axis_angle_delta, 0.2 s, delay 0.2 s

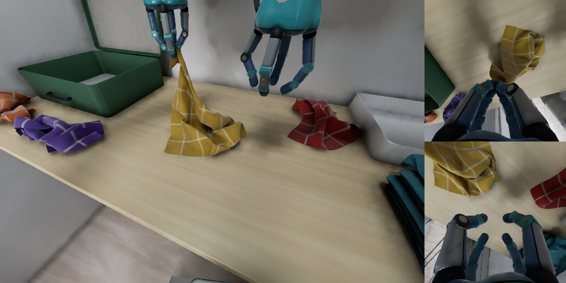R 441 -67 986, 0 0 -100, -44 -90 0, 40, tips 0 -27 123, 27 0 123, 0 26 123, -27 0 123. L 563 141 1008, 0 0 -100, 13 -99 0, 0, tips 0 5 125, 4 0 124, 0 -4 121, -9 0 124. Base. Head 6 42. Camera 162 8 1092, 73 7 -67, 10 -100 0

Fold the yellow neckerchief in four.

right position: -0.1 0.4 0.1; rotation: 0.00 -0.38 0.92 0.3; gripper: 4.0; thumb: 0.0 0.0 0.0; index: 0.0 0.0 0.0; middle: 0.0 0.1 0.0; ring: 0.0 0.0 0.0
left position: -0.2 0.5 0.2; rotation: -0.02 -0.72 0.69 0.1; thumb: 0.0 -3.2 -2.7; index: -3.8 0.0 -3.9; middle: 0.0 3.2 -2.9; ring: 3.9 0.0 -3.7
base: 0.1 0.0 -0.1
head: -1.8 1.8
